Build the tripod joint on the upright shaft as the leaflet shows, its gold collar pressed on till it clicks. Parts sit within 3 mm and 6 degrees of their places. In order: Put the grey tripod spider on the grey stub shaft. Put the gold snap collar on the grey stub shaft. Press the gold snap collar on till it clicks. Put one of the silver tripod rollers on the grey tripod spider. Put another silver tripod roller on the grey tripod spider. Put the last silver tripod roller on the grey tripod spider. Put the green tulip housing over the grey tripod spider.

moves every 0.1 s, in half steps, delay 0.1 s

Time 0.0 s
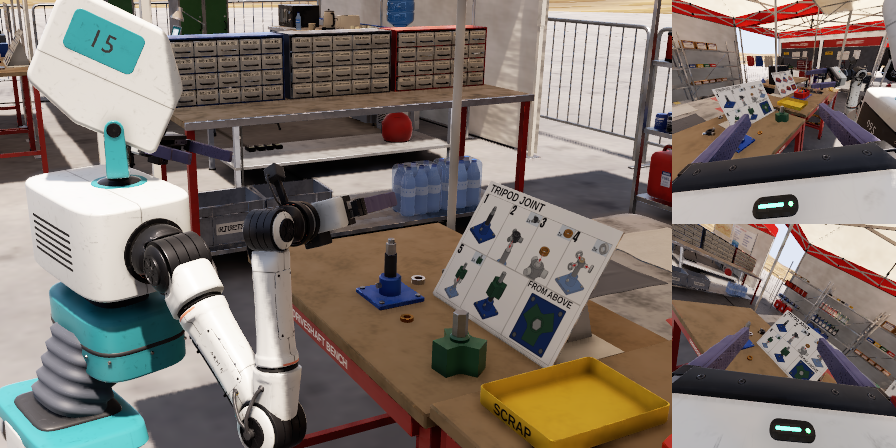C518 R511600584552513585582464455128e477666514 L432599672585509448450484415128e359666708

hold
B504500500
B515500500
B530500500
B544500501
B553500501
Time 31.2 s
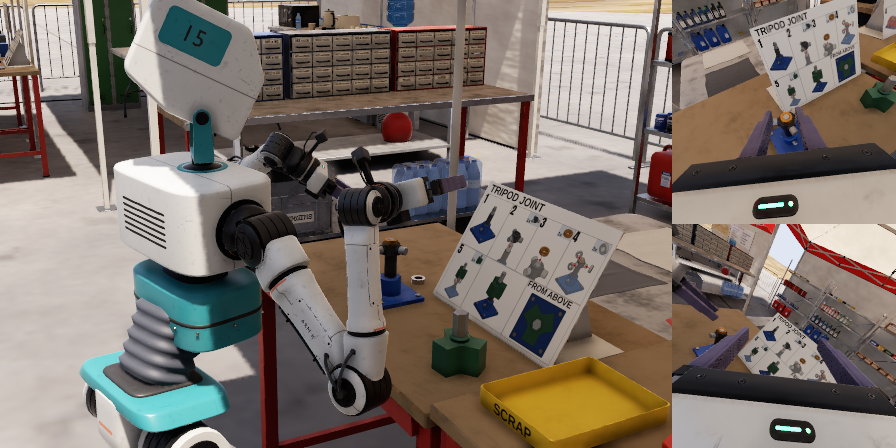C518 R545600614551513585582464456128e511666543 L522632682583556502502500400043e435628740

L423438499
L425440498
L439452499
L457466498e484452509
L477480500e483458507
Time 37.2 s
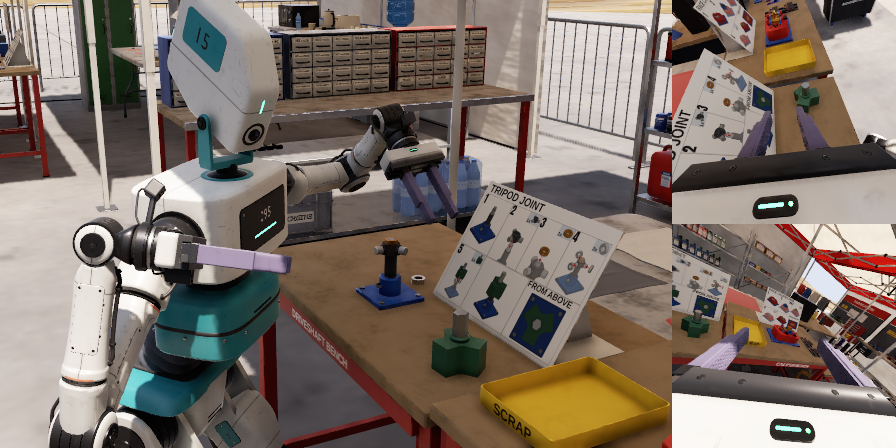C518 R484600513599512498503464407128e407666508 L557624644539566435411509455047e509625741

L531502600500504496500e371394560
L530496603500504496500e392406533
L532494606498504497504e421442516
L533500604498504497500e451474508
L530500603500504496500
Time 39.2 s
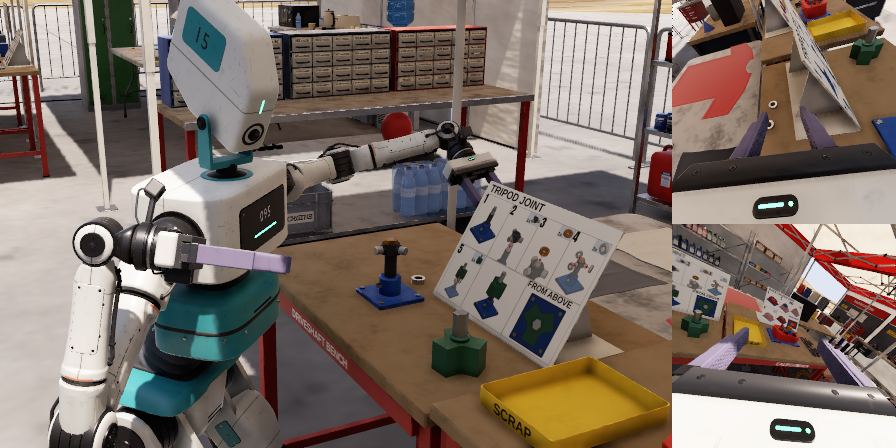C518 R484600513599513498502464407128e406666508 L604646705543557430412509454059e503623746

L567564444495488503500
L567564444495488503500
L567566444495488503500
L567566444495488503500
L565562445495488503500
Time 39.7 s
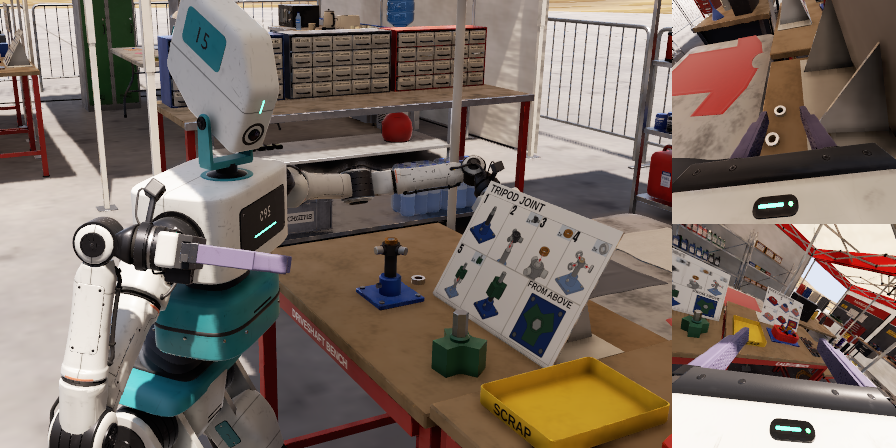C518 R484600513599513498502464407128e406666508 L621662691547555431416503445059e513632736

L556554453497490502500
L541542464498492501500
L524522481498494501500
L510508494
hold
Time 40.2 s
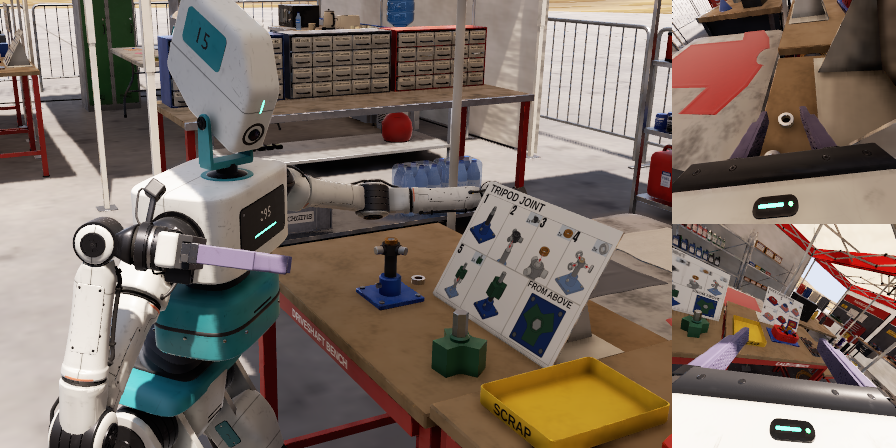C518 R484600513599513498502464407128e406666508 L632673682551554433420500440059e523638724

hold
hold
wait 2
L502506496
L507514491500500500494
L510526485
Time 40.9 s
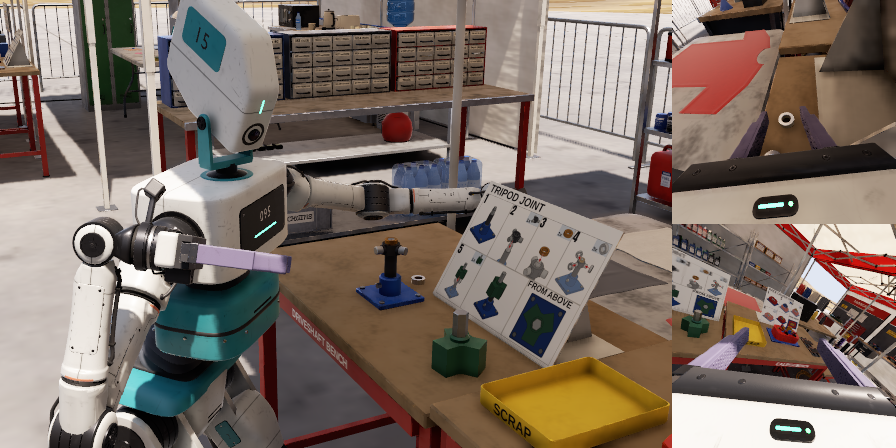C518 R484600513599513498502464407128e406666508 L632674681551554433420500440059e523638724

L510532482503500501491
L510532482
L510526485500498500500
L507516491
L502506496
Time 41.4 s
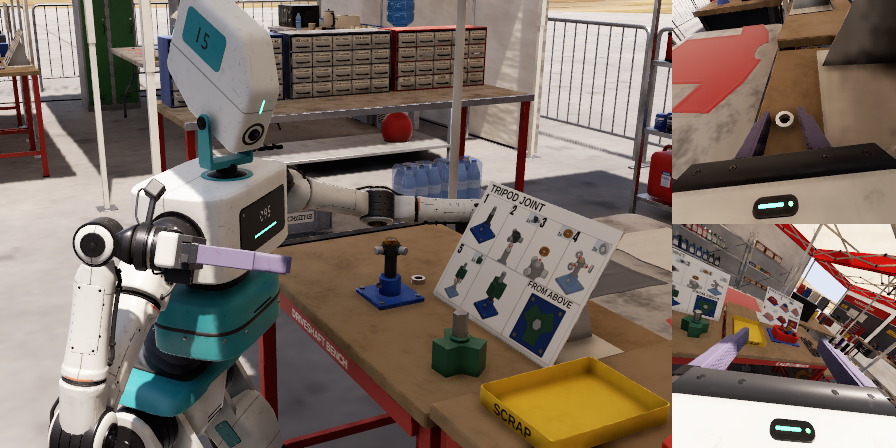C518 R484600513599513498502464407128e406666508 L635681677551555434421500439050e526641718

hold
L501500502
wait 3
L500500500500500500460
L500500500500500500460
L500500500500500500460
hold
hold
L500500500500500500466
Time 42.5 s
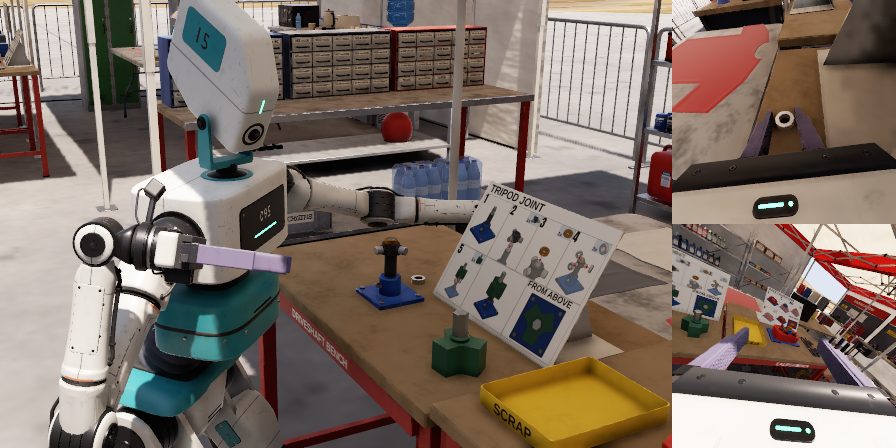C518 R484600513599513498502464407128e406666508 L635682677551555434421500439034e526641718

hold
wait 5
L500488500
L500476500
L499460505499498503500
L495452512497494506500
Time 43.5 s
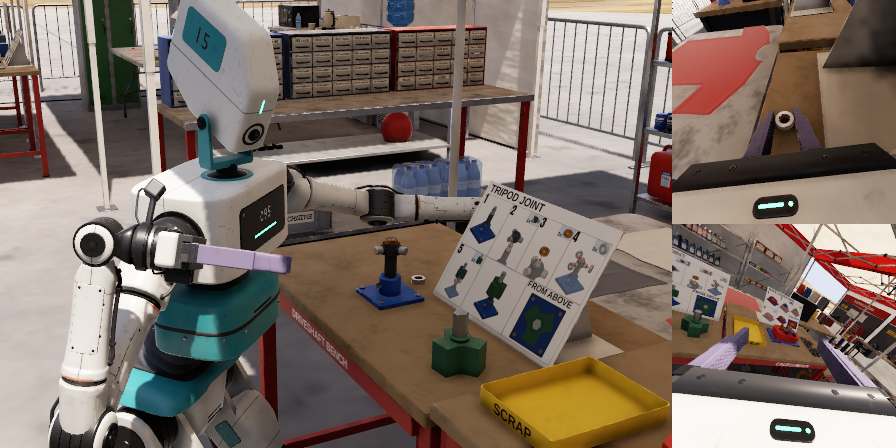C518 R484600513599513498502464407128e406666508 L635678677551555434421500439034e526640718

L492456526496486514500
L490466538494480522500
L488470547492478526500
L486474548492478526500
L485474546492476526500
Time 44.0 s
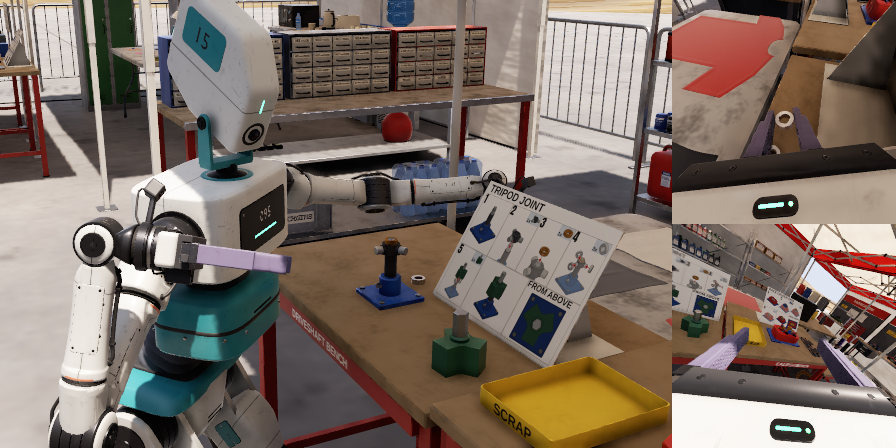C518 R484600513599513498502464407128e406666508 L633668686551560439433483428034e524634724

L485476546493476527500
L485476546495476526500
L485474546495476526500
L485474546493476527500
L485476549493476527500
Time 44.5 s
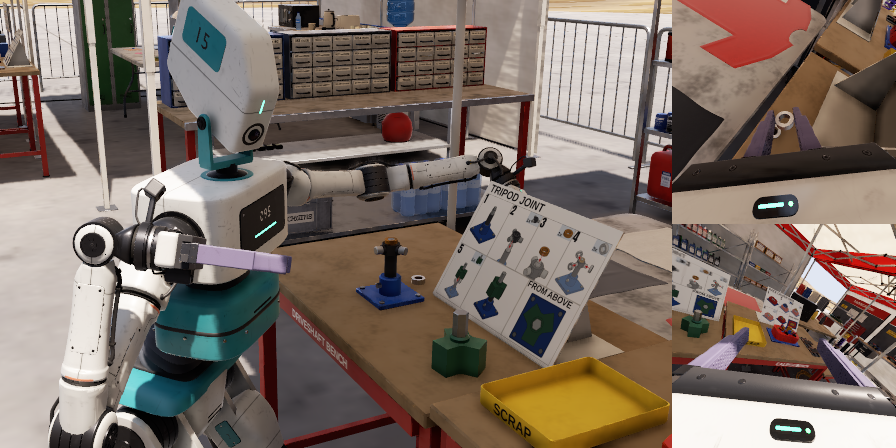C518 R484600513599513498502464407128e406666508 L629661699548569446458464417034e522627728

L482476545492476526500
L480476542494476525500
L474476534495476526500
L465478523495474526500
L455482515494474525500
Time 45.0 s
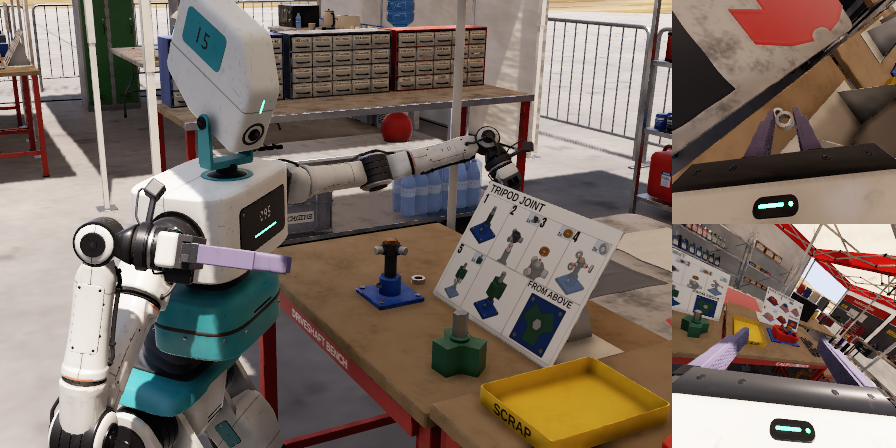C518 R484600513599513498502464407128e406666508 L622654710541578453492451413034e522620729

L449482512494474525500
L448482510494474525500
L450482509494474525500
L450482509494474525500
L448482510494474525500
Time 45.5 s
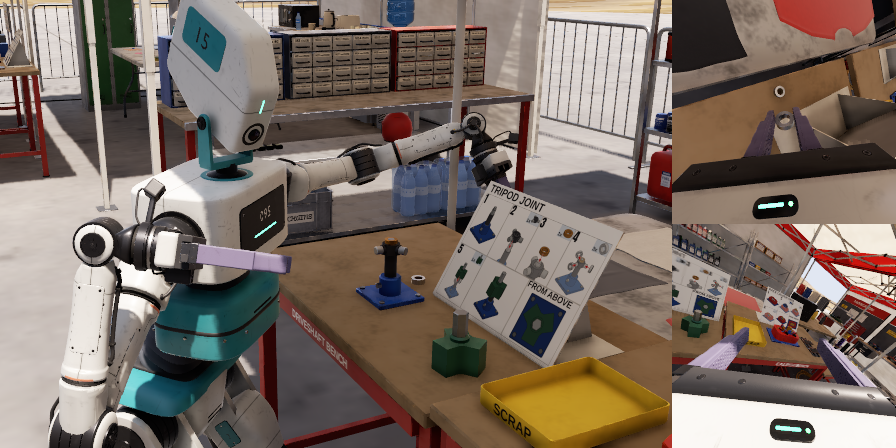C518 R484600513599513498502464407128e406666508 L609650713535583457522448417034e515619736

L447482508494474525500
L450480509492474526500
L450480509492474526500
L446484506494474525500
L440492501494474525500
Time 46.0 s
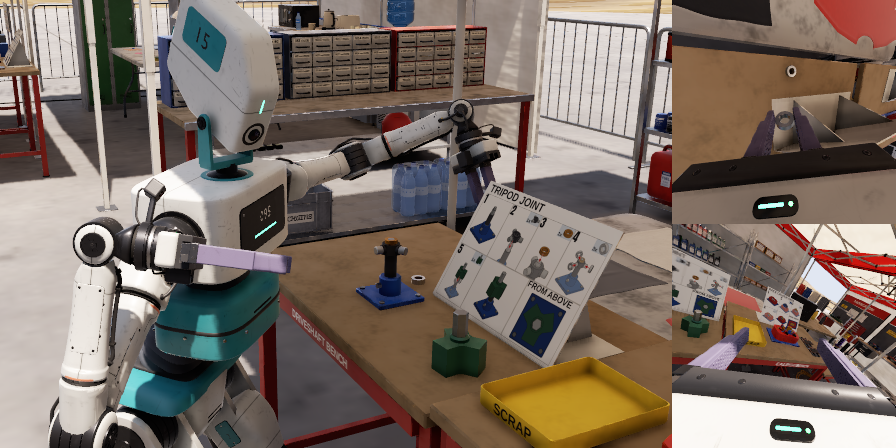C518 R484600513599513498502464407128e406666508 L593645716525588460556453432034e508617742

L433500493492474526500
L425510486490476527500
L420516482490476527500
L418518479490476527500
L417520477490476527500
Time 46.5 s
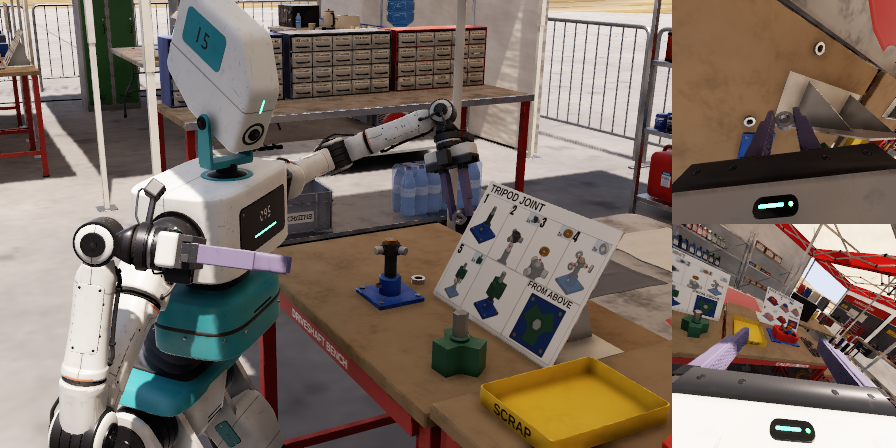C518 R484600513599513498502464407128e406666508 L575647713515590458578464449034e498616748

L417520477489476525500
L417518477487476526500
L419518476488476528500e440486517
L419520476490478527500e443490513
L420518478490478527500
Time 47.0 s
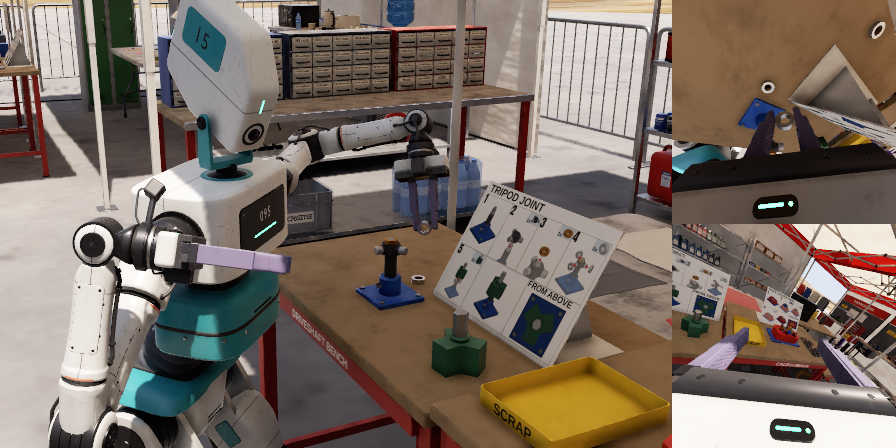C518 R484600513599513498502464407128e406666508 L553652706504588452594481473034e481611755

L420518478489476525500
L431516473490480522500
L445510470492484518500
L468506473497490511500
L486502476
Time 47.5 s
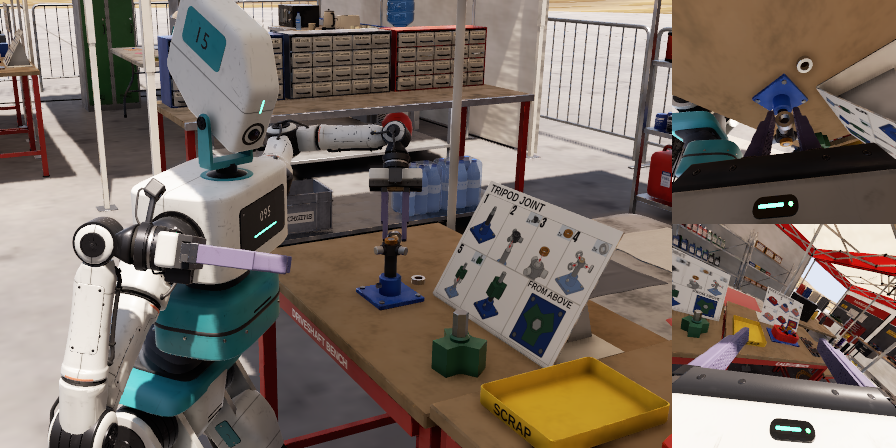C518 R484600513599513498502464407128e406666508 L535656699496584446600499492034e466607756

L496500486498500501500
hold
L502500499
hold
L500500500
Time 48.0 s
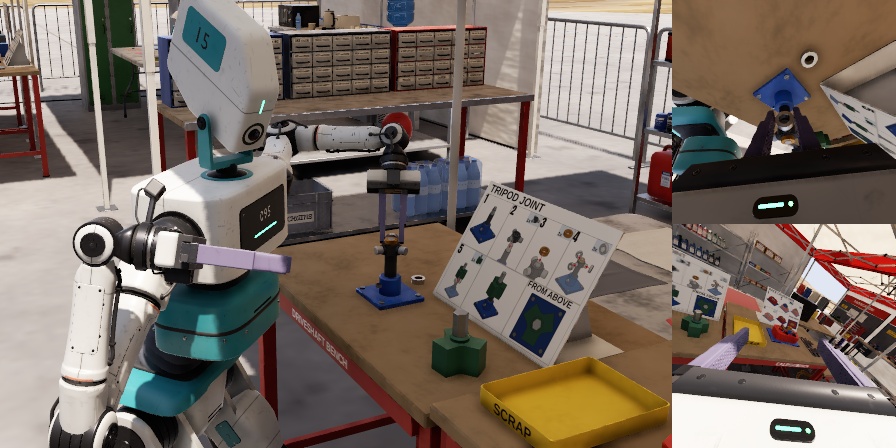C518 R484600513599513498502464407128e406666508 L534656696496583445600500492034e465607756

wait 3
L499500498
L497500495500498500500
L498500492
L499500491
L498500489
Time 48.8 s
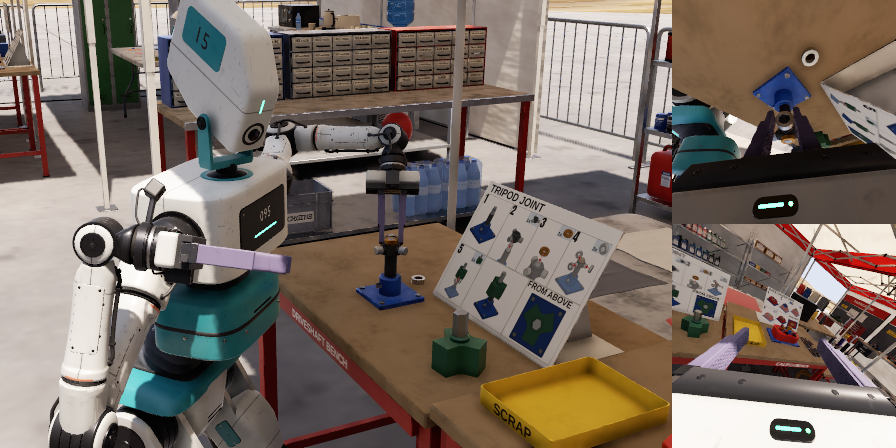C518 R484600513599513498502464407128e406666508 L533656695496584445600500493034e465607756

L498500489
L498500489
L500500488
L500500488
L498500489
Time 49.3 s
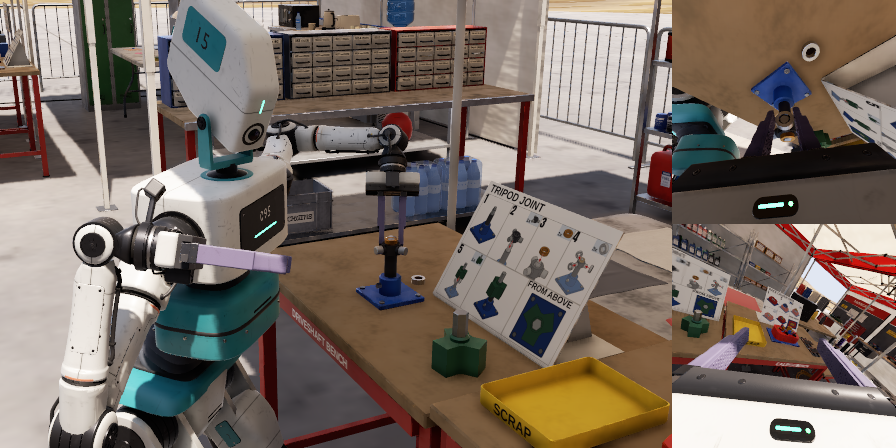C518 R484600513599513498502464407128e406666508 L533657692496584445600500493034e465607756

L499500491
hold
L500500496
hold
hold
L500500500
hold
hold
hold
L500500500500500500514
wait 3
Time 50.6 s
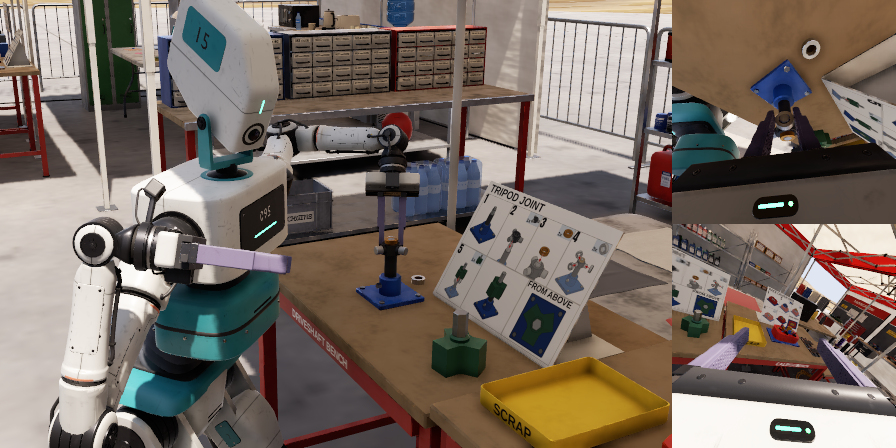C518 R484600513599513498502464407128e406666508 L533657691496584445600500493034e466607756

hold
hold
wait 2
L500496504
L502490511
L502482527
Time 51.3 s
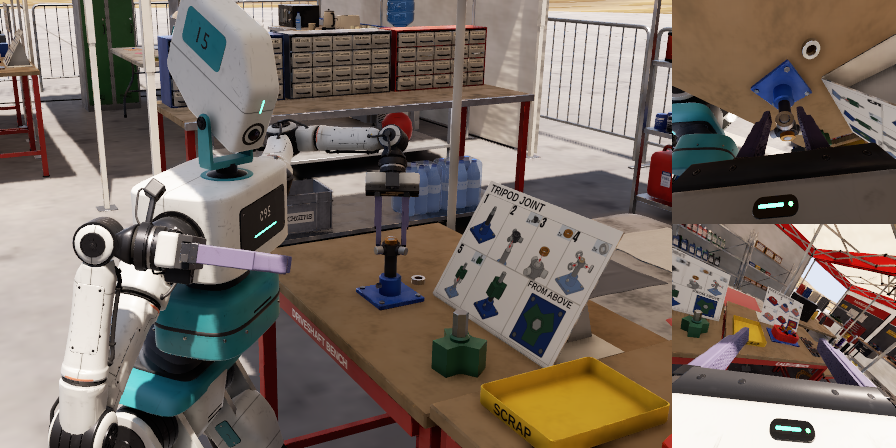C518 R484600513599513498502464407128e406666508 L533656692496584445600500493048e466607756

L503476540
L511470549501502497500
L521472551503506494500
L538484540506514487500
L553498527509520481500
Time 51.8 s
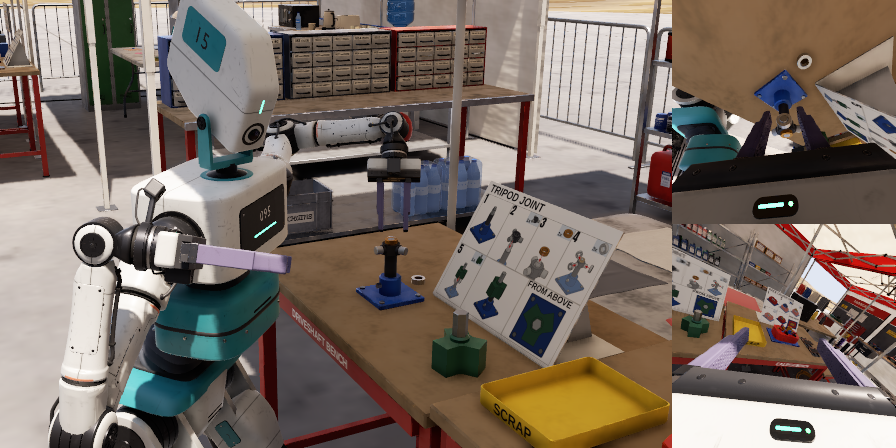C518 R484600513599513498502464407128e406666508 L535650702497584446600497491048e465606756

L565506520512522477500
L568510518514524476500
L567510516513524474500
L567510516511524475500
L568508518511524475500
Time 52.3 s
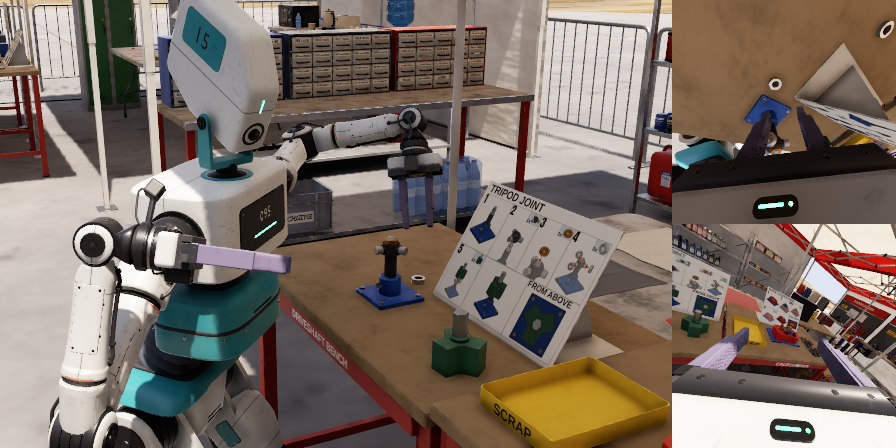C518 R484600513599513498502464407128e406666508 L554651709506589455592477467048e480610755

L569508515513524474500
L569508515513522474500
L567508516513522474500
L565510515511524475500
L562512510510524473503
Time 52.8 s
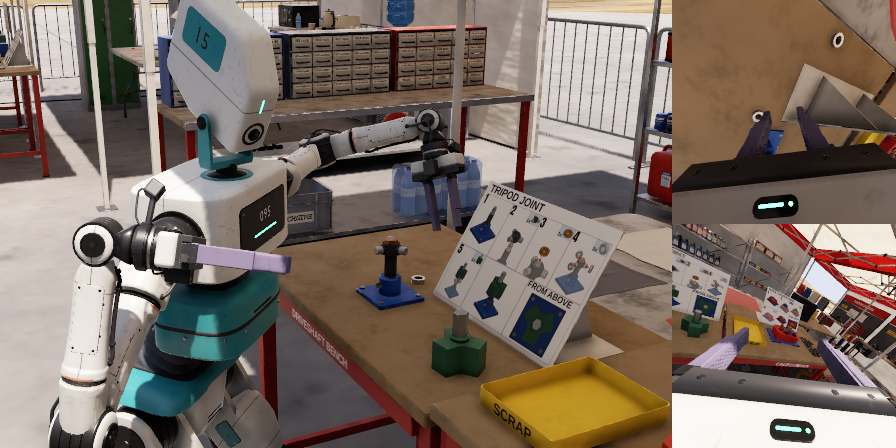C518 R484600513599513498502464407128e406666508 L571653713516591462576464446048e489614752

L557516506512522472500
L551518505512522472504
L549518504510524473500
L549518504511524475500
L549518504511522475500
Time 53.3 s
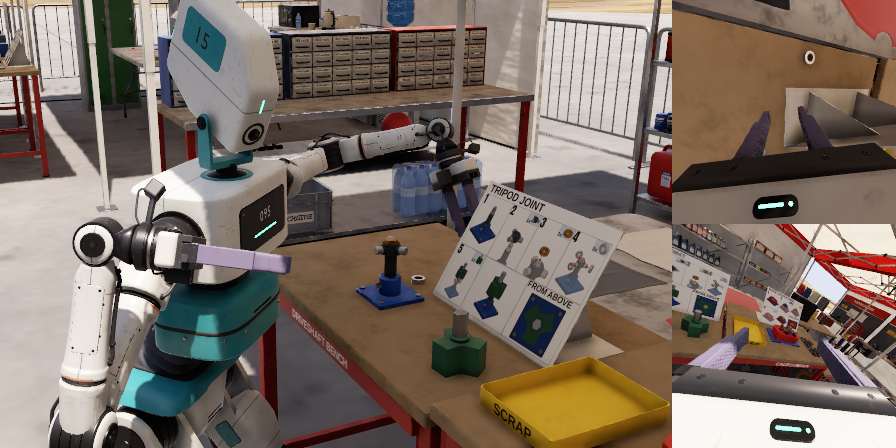C518 R484600513599513498502464407128e406666508 L587658715531589465549454426052e495616750

L549518501510522473504
L548518502510524473500
L548518502510524473500
L547518500510522473500
L547518500510522473503
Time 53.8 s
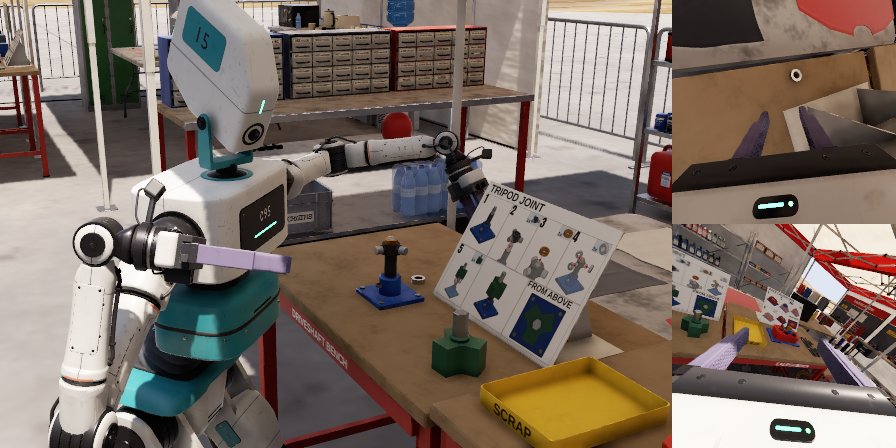C518 R484600513599513498502464407128e406666508 L599662715543584465522453414056e497617749

L545516497510524473500
L541516494513524474500
L536514490513522474500
L530512484511522475500
L527510482511524475500
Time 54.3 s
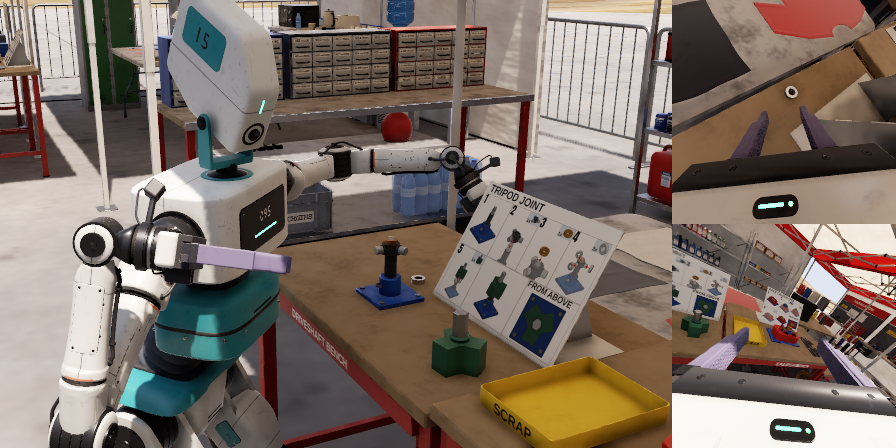C518 R484600513599513498502464407128e406666508 L611667714554576463491461408059e500620748

L526510480513524474500
L526510480513522474500
L526510480511522475500
L526510480511524475500e510506494
L526510480511524475500
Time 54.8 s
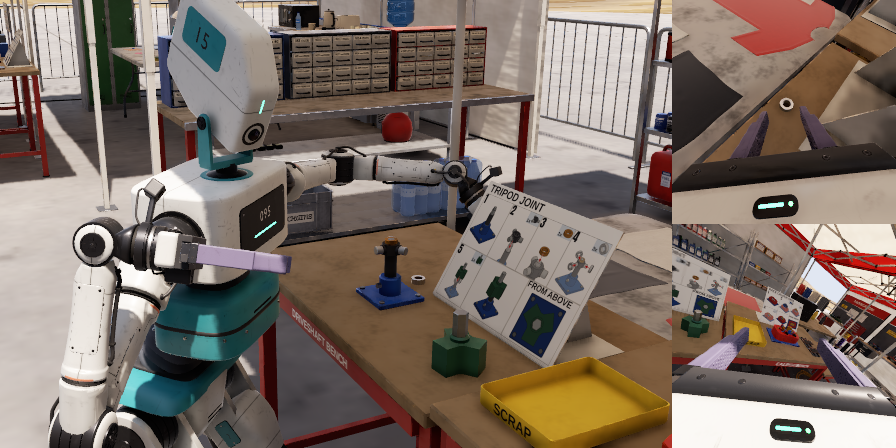C518 R484600513599513498502464407128e406666508 L618670709562566458464476410059e501623746

L526508480513524474500
L523512480512522477500
L520508483508518479500
L513506487507514484500
L508504493504508491500
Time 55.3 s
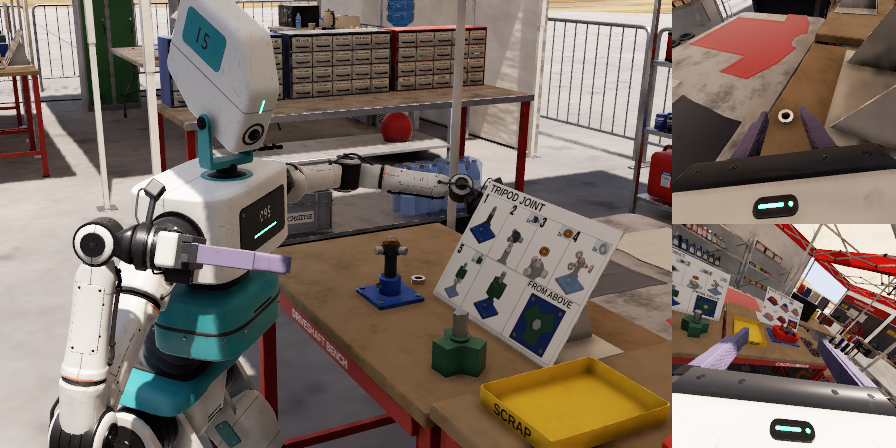C518 R484600513599513498502464407128e406666508 L624672704566557450442496419059e505626744

L503500498502504496500
hold
hold
hold
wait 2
L502508496
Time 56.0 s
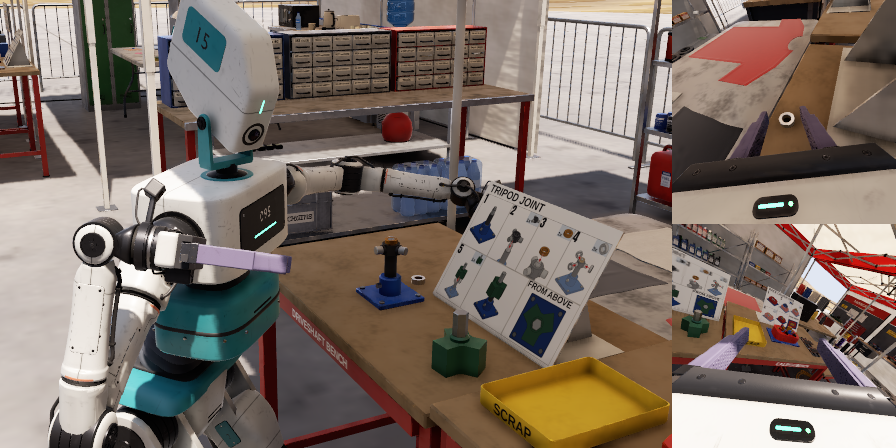C518 R484600513599513498502464407128e406666508 L625673703566555449439500421059e506627743

L507516491500500500494
L513526487
L517532485498500501492
L515532486
L513528487
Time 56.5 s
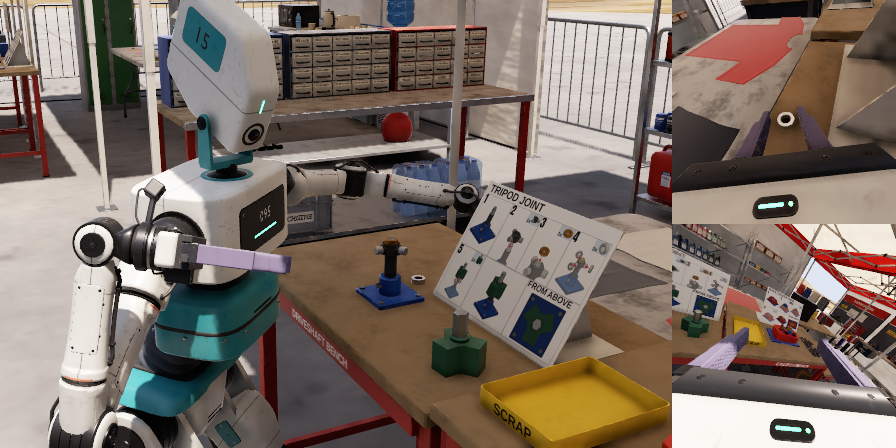C518 R484600513599513498502464407128e406666508 L628678700566555448438500421051e509630740

L509516492
L502506496
hold
hold
hold
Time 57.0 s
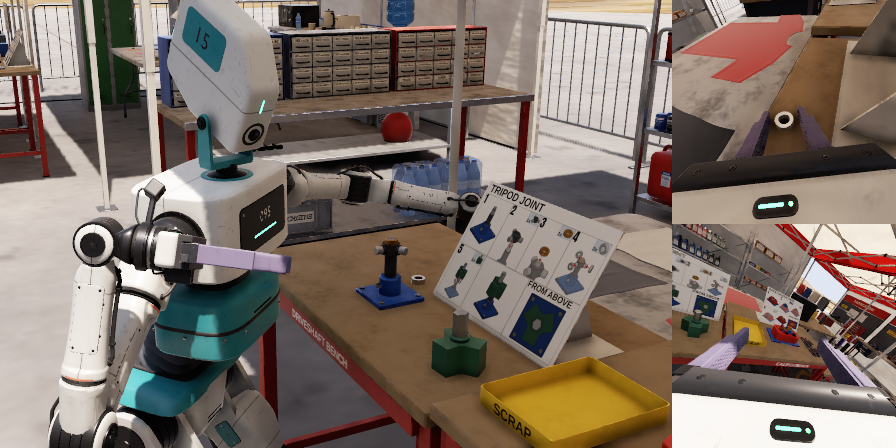C518 R484600513599513498502464407128e406666508 L630682698566555448439499421051e511633738

L500500500500500500460
L500500500500500500460
L500500500500500500460
L500500500500500500460
L500500500500500500490
L500500500500500500490
L500500500500500500490
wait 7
L500488500
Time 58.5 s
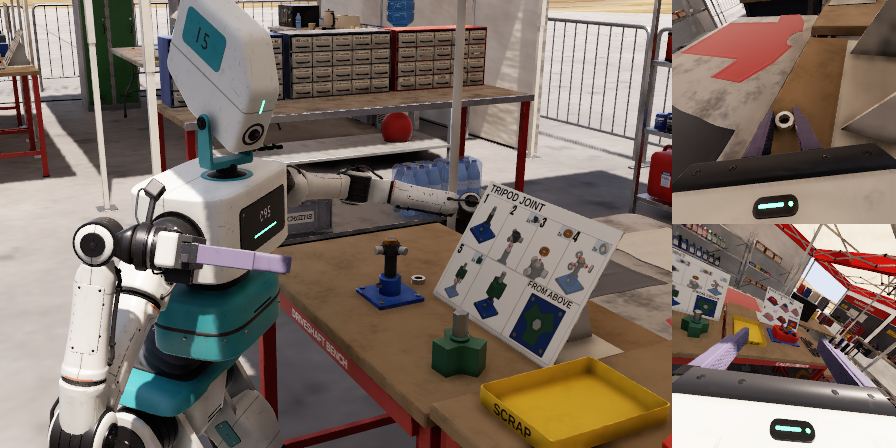C518 R484600513599513498502464407128e406666508 L630682698566555448439499421033e511633738

L501474502
L498452508499500498500
L492436514497502499500
L488420530493506500500
L483416542491508501500
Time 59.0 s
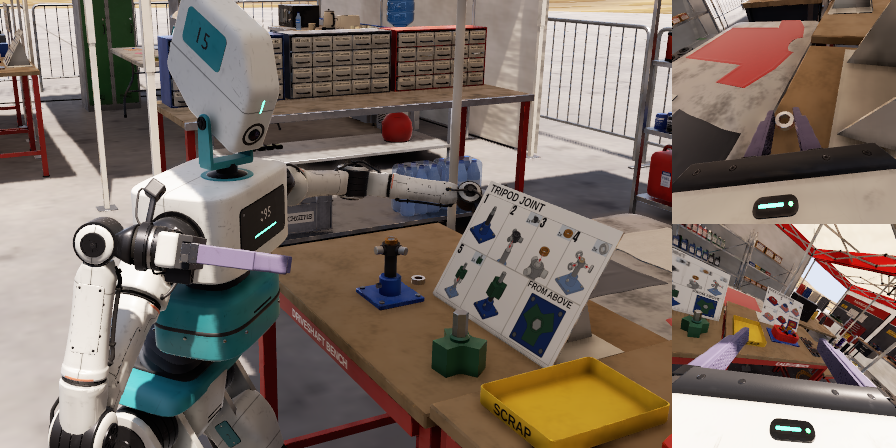C518 R484600513599513498502464407128e406666508 L629672700566554448438499421033e510629740

L479410543493508500500
L477406532496506500500
L479404512500500500500
L484408493504494500500
L488424479507492500500
